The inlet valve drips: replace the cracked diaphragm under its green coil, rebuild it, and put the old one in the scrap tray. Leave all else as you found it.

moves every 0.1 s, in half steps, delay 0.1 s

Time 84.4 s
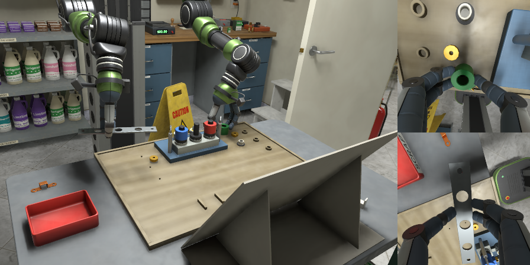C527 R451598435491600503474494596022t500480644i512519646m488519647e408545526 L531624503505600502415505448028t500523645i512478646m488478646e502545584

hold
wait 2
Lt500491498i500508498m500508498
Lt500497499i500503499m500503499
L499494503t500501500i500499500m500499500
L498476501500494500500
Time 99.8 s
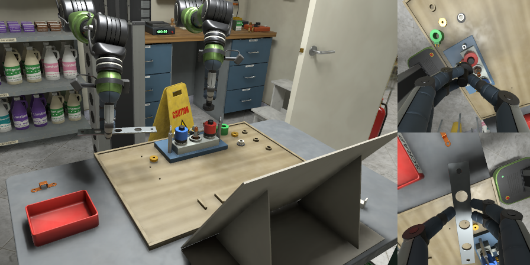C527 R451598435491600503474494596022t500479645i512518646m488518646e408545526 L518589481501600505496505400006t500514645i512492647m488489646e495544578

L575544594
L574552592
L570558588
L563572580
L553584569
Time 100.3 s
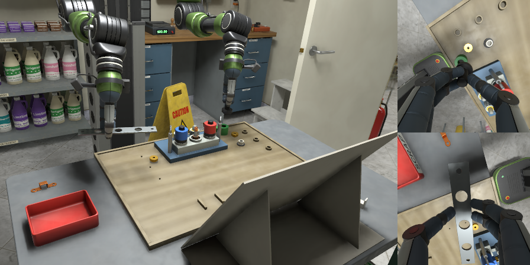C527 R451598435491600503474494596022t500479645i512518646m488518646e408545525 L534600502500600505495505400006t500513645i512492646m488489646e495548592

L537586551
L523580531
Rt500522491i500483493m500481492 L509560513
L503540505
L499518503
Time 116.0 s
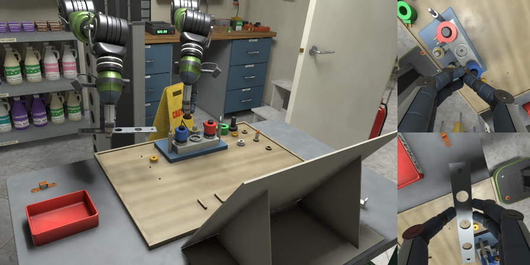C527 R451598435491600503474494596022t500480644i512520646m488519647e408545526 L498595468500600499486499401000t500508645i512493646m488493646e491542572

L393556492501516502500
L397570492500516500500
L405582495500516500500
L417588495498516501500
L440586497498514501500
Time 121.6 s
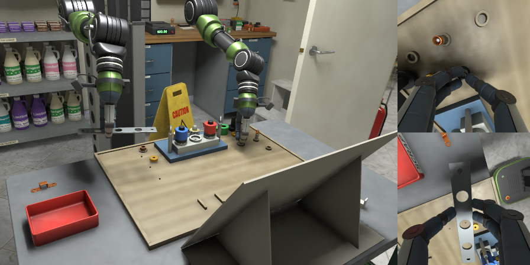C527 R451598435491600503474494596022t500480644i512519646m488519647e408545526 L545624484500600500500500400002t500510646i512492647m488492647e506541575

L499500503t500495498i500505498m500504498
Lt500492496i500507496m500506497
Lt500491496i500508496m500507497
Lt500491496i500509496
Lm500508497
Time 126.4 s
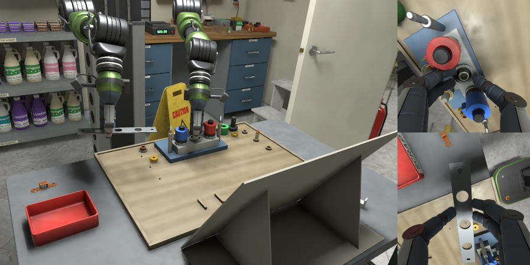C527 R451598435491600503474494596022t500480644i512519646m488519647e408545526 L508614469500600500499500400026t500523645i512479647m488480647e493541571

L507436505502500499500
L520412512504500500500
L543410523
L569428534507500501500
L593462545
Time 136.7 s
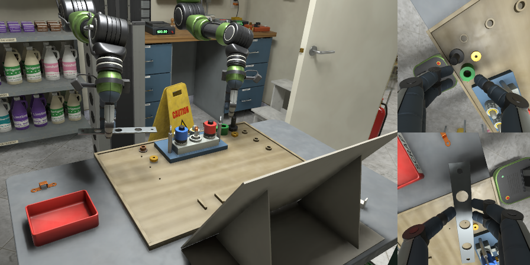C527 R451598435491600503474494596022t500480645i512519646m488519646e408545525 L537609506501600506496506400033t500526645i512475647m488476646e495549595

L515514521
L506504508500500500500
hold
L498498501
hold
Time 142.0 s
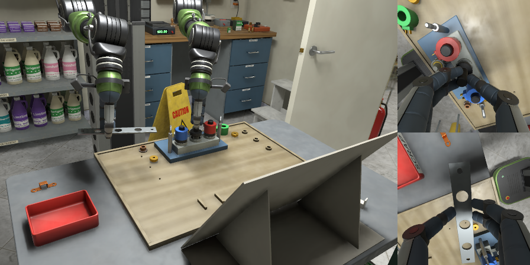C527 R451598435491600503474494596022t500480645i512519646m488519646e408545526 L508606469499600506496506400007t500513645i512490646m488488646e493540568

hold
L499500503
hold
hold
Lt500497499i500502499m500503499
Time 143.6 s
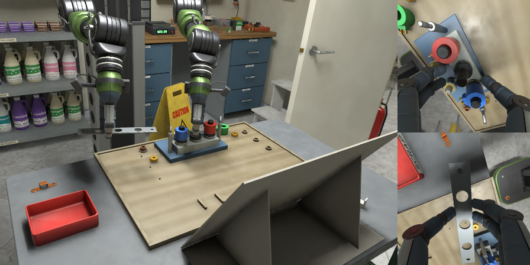C527 R451598435491600503474494596022t500480645i512519646m488519646e408545526 L508608469500600506496506400056t500537645i512464647m488464646e493540568

Ri500484495 L499488503
L499468503500502500500
L501452506500508500500
L506442512500520500500
L515448524498532501500
L523460536498540501500
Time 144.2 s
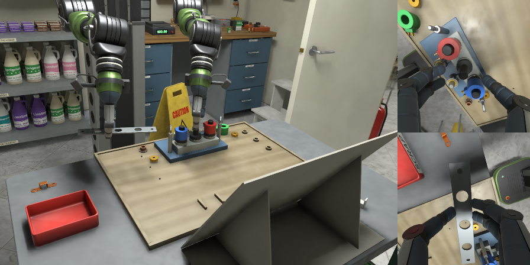C527 R451598435491600503474494596022t500480645i512519646m488519646e408545526 L508601469500600506491506401058t500538645i512463647m488463646e493540569

L533478551498542501500
L540492560500544500500
L547508570500544500500
L552518575500544500500
L552526579500544500500
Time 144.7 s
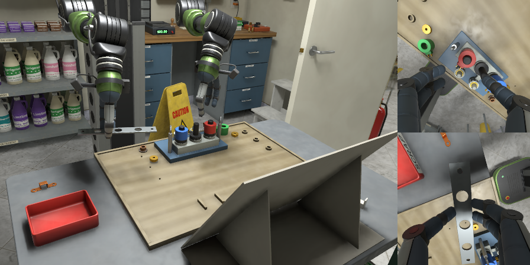C527 R451598435491600503474494596022t500480645i512519646m488519646e408545526 L515597480502600504460505409058t500538645i512463647m488463646e496543577

L552530579500544500500
L549534574500544500500
L545542567500542500500
L538548557502542499500
L529556548502542499500
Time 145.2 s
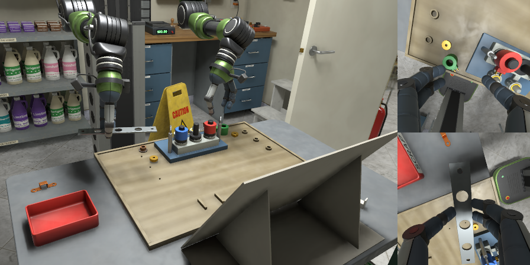C527 R451598435491600503474494596022t500480645i512519646m488519646e408545525 L526604496503600503431504427058t500538645i512463647m488463646e499546585

L520556535502538499500
L511550521500530500500
L505536511500518500500
L500520504500510500500
L499506503
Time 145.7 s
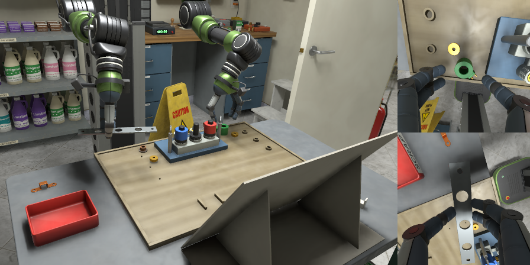C527 R451598435491600503474494596022t500480645i512519646m488519646e408545525 L531616503504600503415505447058t500538645i512463647m488463646e501546585

hold
hold
L500518500499494498500t500496500i500504500m500504500
L502538499499488498500t500495500i500505500m500505500
L500540500i500505500
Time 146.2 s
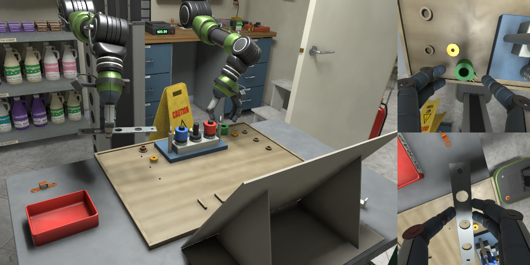C527 R451598435491600503474494596022t500480645i512519646m488519646e408545526 L531618503505600503415505447055t500537645i512464647m488464646e501546585

L500526500500494500500t500495500i500505500m500505500
L498512501t500495500i500505500m500505500
Lt500495500i500505500m500505500
L499500503t500495500i500505500m500505500
Lt500495500i500505500m500505500
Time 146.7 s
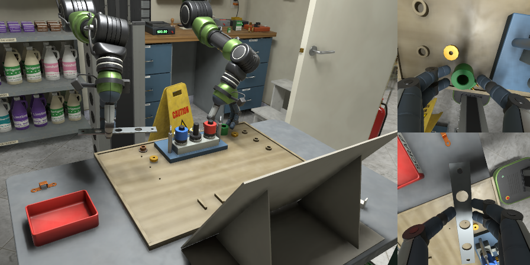C527 R451598435491600503474494596022t500480645i512519646m488519646e408545526 L531623503504600503417505444042t500530645i512471647m488471646e501545584

Lt500495500i500505500m500505500
Lt500496500i500505500m500505500
Lt500495500i500505500m500505500
Lt500501500i500505500m500500501
Lt500496499i500503499m500503499
L499496503t500491497i500506498m500507498
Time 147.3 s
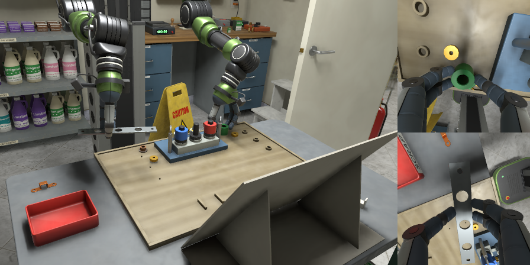C527 R451598435491600503474494596022t500480645i512519646m488519646e408545526 L531623503505600503417505444031t500525646i512477647m488476647e501545584

L499478503500508500500t500486496i500509497m500510497
L498456501500516500500t500487496
L495432494500528500500t500487496i500510497m500510497
L487418488500536500500t500492498i500507498m500507498
L482416478500540500500t500491497i500509497m500508497
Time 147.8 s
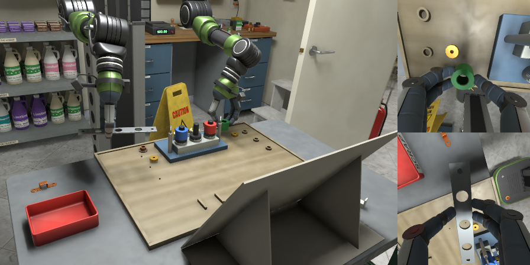C527 R451598435491600503474494596022t500480645i512519646m488519646e408545526 L531617502505600502413505451028t500523645i512478647m488477646e501545584

L476422470500542500500t500489496m500509497
L466432456501542502500t500488496i500510497m500510497
L459442447501544502500
L451456435501544502500
L444464425500542500500
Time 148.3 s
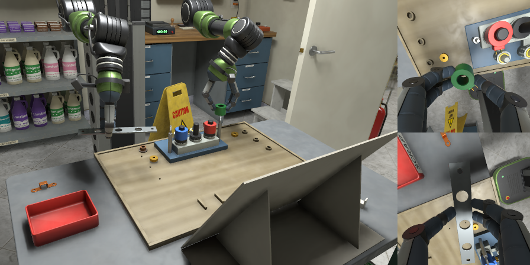C527 R451598435491600503474494596022t500480645i512519646m488519646e408545526 L526602496505600501403505478028t500523645i512478646m488478646e503542576

L439472421500542500500
L438478419500542500500
L441488425500542500500
L447496433500540500500
L462506452500532500500
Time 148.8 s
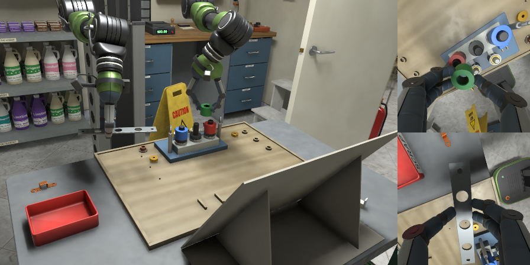C527 R451598435491600503474494596022t500480645i512519646m488519646e408545526 L514596478505600500401505511028t500523645i512478646m488478646e502532557

L476512472500524500500
L490510489
hold
hold
hold
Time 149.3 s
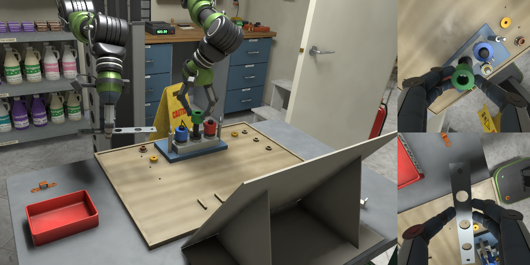C527 R451598435491600503474494596022t500480645i512519646m488519646e408545526 L507598469505600499405505531028t500523645i512478646m488478646e501523547

hold
hold
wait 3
L500500504
L500504504
L500510504
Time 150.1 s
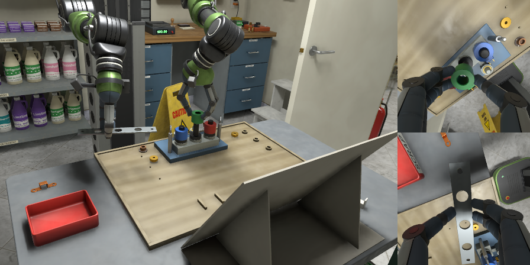C527 R451598435491600503474494596022t500480645i512519646m488519646e408545526 L507598469505600499405505531028t500523645i512478646m488478646e501523547

L500520504
L500534504
L499546503
L499542503
L499532503497502499500
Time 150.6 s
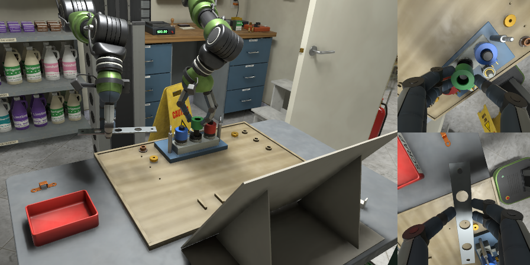C527 R451598435491600503474494596022t500480645i512519646m488519646e408545526 L507603469505600499405505531028t500523645i512478646m488478646e502521545

L500518504
hold
L500498504500500500500
hold
L500496504
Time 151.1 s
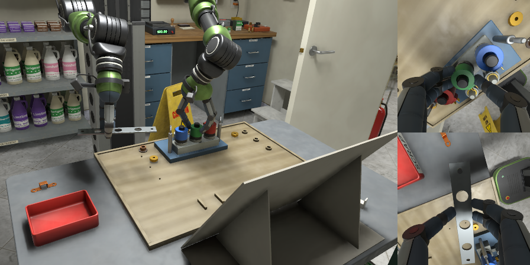C527 R451598435491600503474494596022t500480645i512519646m488519646e408545526 L507609469505600498405506532028t500523645i512478646m488478646e502518543

L500498504t500491498i500508498m500508498
Lt500497499i500503499m500503499
Lt500501500i500499500m500499500
Lt500502500i500498500m500498500
Lt500503500i500496500m500496500
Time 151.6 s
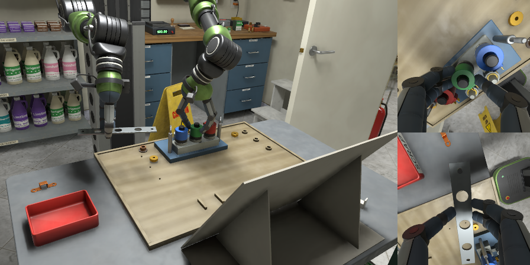C527 R451598435491600503474494596022t500480645i512519646m488519646e408545526 L507609469505600499405506531031t500525645i512477647m488477646e502518542

Lt500504500i500495500m500495500
Lt500507500i500493500m500494500
Lt500505500
Lm500497500
hold
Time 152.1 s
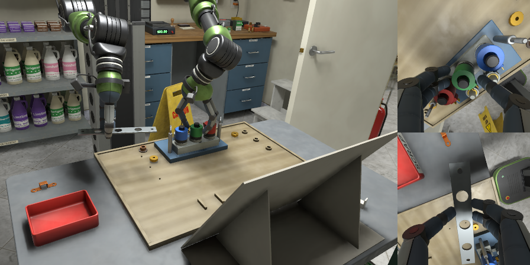C527 R451598435491600503474494596022t500480645i512519646m488519646e408545526 L508609469505600499405506531045t500532645i512469647m488470646e502518542

L498494505
L500480504500494500500
L501464506498486501500
L506452512498474501500
R503496505 L514450518498464501500
R515492517500498500500 L522456525499458503500
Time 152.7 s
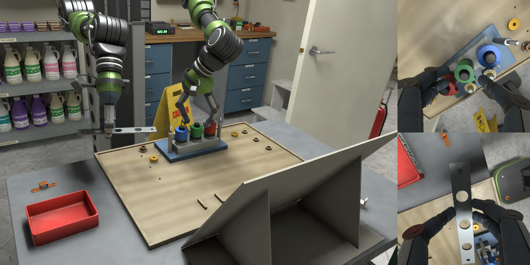C527 R451598435491600503474494596022t500480645i512519646m488519646e408545526 L508603470505600498403506522045t500532645i512469647m488469646e502524548

R533488530500494500500 L532468531499456503500
R558488547499490498500 L540480538499456503500
R576492560499488498500 L546490542499456503500
R587496570499486498500 L553498547497456504500
R592498574499484498500 L557506550498456501500
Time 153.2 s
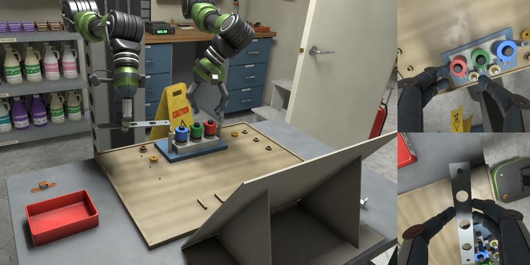C527 R461597443492600503468495595022t500480645i512519646m488519646e409545528 L516598477504600499401504488045t500532645i512469647m488469646e503533560

R593500576499484498500 L557510554498456501500
R592500574499486498500 L556510552498456501500
R592502574501486497500 L559510553499456503500
R592502574501486497500 L558512551499456503500
R588504572501484497500 L554516549500456500500
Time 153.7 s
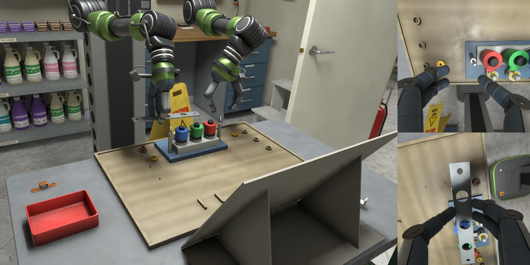C527 R482597460492600501457496590022t500480645i512519646m488519646e414546533 L529600488502600499411502455045t500532645i512469647m488469646e504540573

R582506568499486498500 L547520543500456500500
R566508554499488498500 L540528538500456500500
R547510539499490498500 L534534532498456501500
R524506521 L527544527498456501500
L519552519501456502500
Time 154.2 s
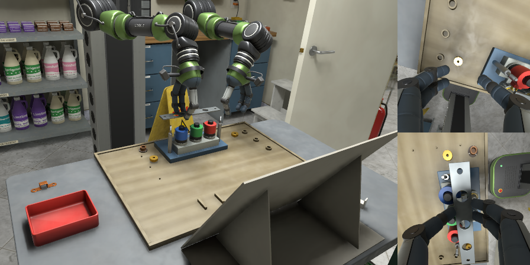C527 R498600472493600499449497586022t500480645i512519646m488519646e420544535 L539606497501600499431500428045t500532645i512469647m488469646e504544582

R499500503 L511560512501456502500
L505562506500458500500
L500556504500466500500
L499542503499474498500
L499522503
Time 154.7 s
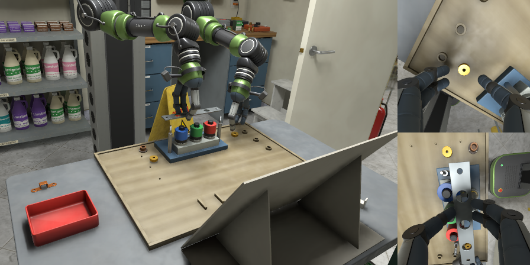C527 R498600472493600500448497585022t500480645i512519646m488519646e421544535 L541619499500600500456500410045t500532645i512469647m488469646e503545585

hold
hold
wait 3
L497498499
R496498502 L495498498
hold
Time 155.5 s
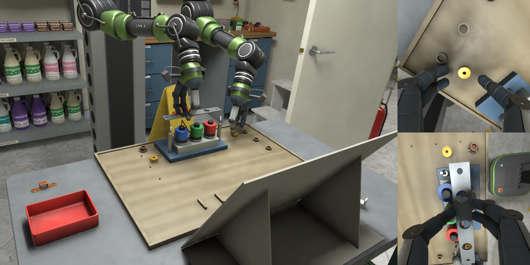C527 R498600472493600500448497585022t500480645i512519646m488519646e421544535 L541621499501600500460500408045t500532645i512469647m488469646e502546586

hold
hold
R507498483502500499500
R517498467503500501500
R519498463
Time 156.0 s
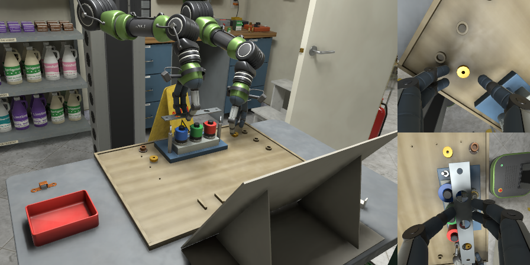C527 R499600471493600500448496585022t500480645i512519646m488519646e421544535 L541621498501600500460500408045t500532645i512469647m488469646e502546586

R516500474
R507502487
R500504496
R498504501 L497498504
R496506502
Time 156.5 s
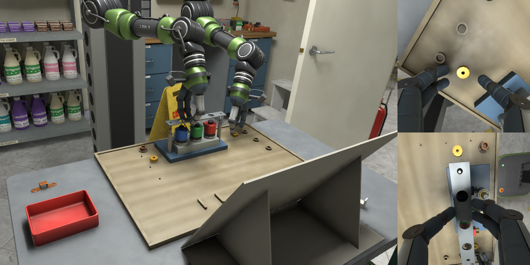C527 R502601466492600501448495585022t500480645i512519646m488519646e426541531 L541621498501600500460500408045t500532645i512469647m488469646e502546586

R498510501
R498512501
R498514501
R498516501
R498518501
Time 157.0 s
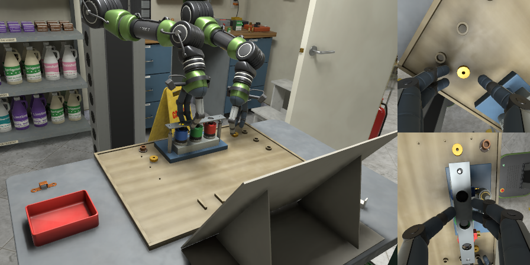C527 R502604466492600501448495585022t500480645i512519646m488519646e426541530 L541621498500600500460500408045t500532645i512469647m488469646e502546586

R498514501
R496508502
L498498501
hold
hold
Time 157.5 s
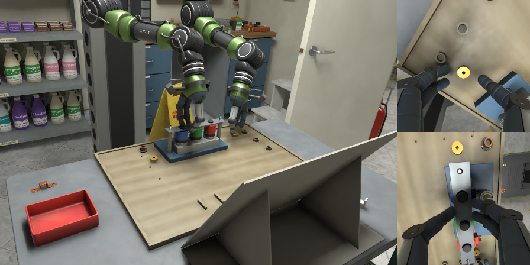C527 R502607466492600501448495585022t500480645i512519646m488519646e426541530 L541621498501600500460500408045t500532645i512469647m488469646e502546586

R498500501t500517494i500487496m500484494
Rt500506498i500496499m500495498
Rt500499500i500501500m500501500
Rt500498500i500502500m500502500
Rt500497500i500503500m500503500
Rt500496500i500504500m500504500
Rt500490500i500509500m500510500
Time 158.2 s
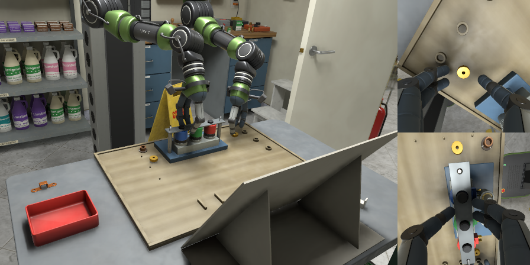C527 R502607466493600501448495585027t500477645i512521647m488521647e426541530 L541621498501600500460500408045t500532645i512469647m488469646e502546586

Rt500492500
Rm500506500
hold
R496494502
R496476502
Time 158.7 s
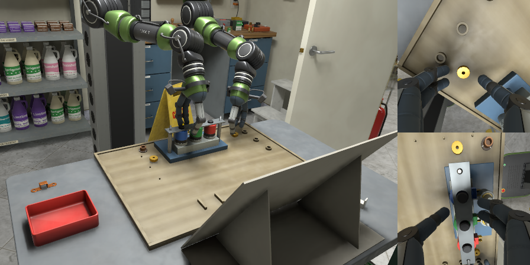C527 R502607466493600501448495585045t500468645i512530647m488531647e426541530 L541621498501600500460500408045t500532645i512469647m488469646e502546586

R492454497502502499500
R469442482501506497500
R442444465503508496500
R416470451503510496500
R406502445503510496500
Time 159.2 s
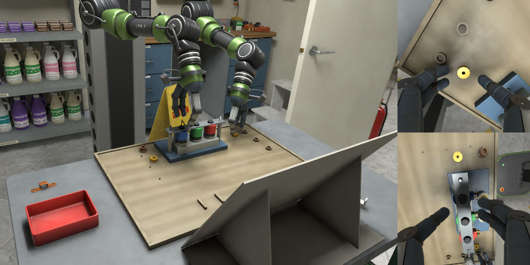C527 R497598463494600502450496587046t500468645i512531647m488531647e423542530 L541621498500600500460500408045t500532645i512469647m488469646e502546586

R413542448501510497500
R426572457501510497500
R449592470501510497500
R467600483501508497500
R483586493501506497500
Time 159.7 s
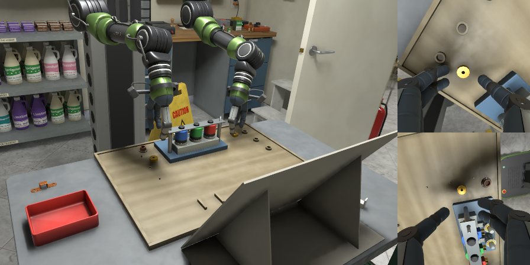C527 R480608452497600504457495590046t500468645i512531647m488531647e415544529 L541621498501600500460500408045t500532645i512469647m488469646e502546586

R492564497501504497500
R498536501
hold
R499502503
hold
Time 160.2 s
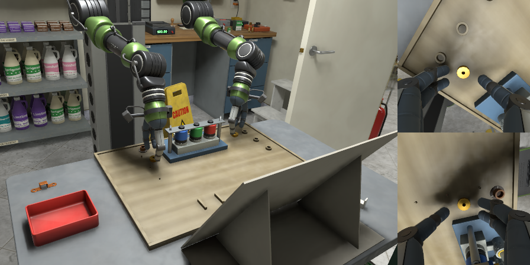C527 R478621451498600505460495591046t500468645i512531647m488531647e416543527 L541621498501600500460500408045t500532645i512469647m488469646e502546586

hold
R498514501t500503501i500496500m500495500 L498514501t500496500i500504500m500504500
R498528501498502501500t500504501i500495500 L497530499501498502500i500505500
R498530501t500505500i500495500m500495500 L497532499t500496500i500505500m500505500
R498520501t500506500i500495500m500495500 L500520500t500496500i500505500m500504500
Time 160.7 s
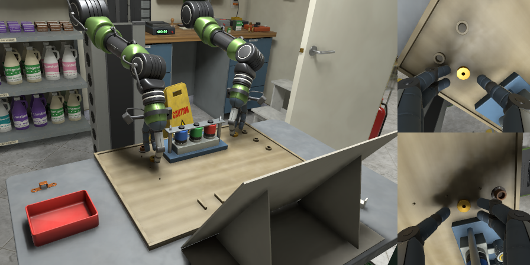C527 R478623451498600505460495592041t500470646i512528647m488528647e416543527 L541623498500600500460500408040t500529645i512472647m488472646e503545585

R499510503500500500500t500506500i500495500m500495500 L499510503t500496500i500505500m500504500
R497502504t500505500i500495500m500495500 Lt500496500i500505500m500504500
Rt500506500i500495500m500495500 Lt500496500i500505500m500504500
Rt500506500i500495500m500495500 Lt500496500i500505500m500504500
Rt500506500i500495500m500495500 Lt500496500i500505500m500504500
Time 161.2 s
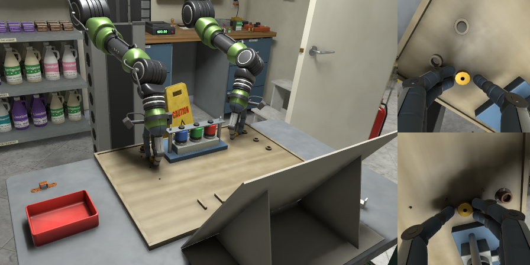C527 R478626451498600504461495592027t500477646i512521647m488521647e417543526 L541626498500600500461500408028t500524645i512479647m488478646e503545584

Rt500506500i500495500m500495500 Lt500496500i500505500m500504500
Rt500506500i500495500m500495500 Lt500496500i500505500m500504500
Rt500502499i500499500m500499500 Lt500496500i500505500m500504500
Rt500506497i500497498m500496498 L498498501t500501500i500500499m500504500
R497498504t500510495i500493497m500493497 L498496501t500499500i500502499m500499500
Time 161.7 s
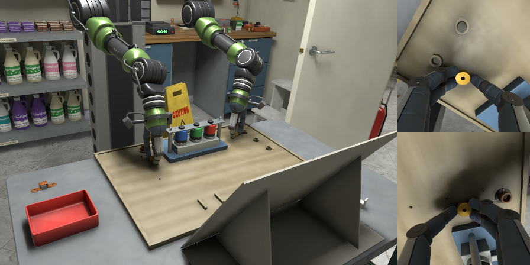C527 R478626451498600504461495592018t500482647i512517647m488516647e417543526 L541626498500600500461500408019t500519645i512484647m488483646e503545584

R499480503500498500500t500512495i500492497m500492497 L496476497498494501500t500495498i500505498m500502499
R501456502500496500500i500491497m500492497 L493452495498484501500t500490497i500508498m500505498
R502424504500492500500t500510497 L483426484500472500500t500488496i500510497m500508497
R505402504500490500500 L472410472500464500500t500490496
R512390510500488500500 L460402457499460498500
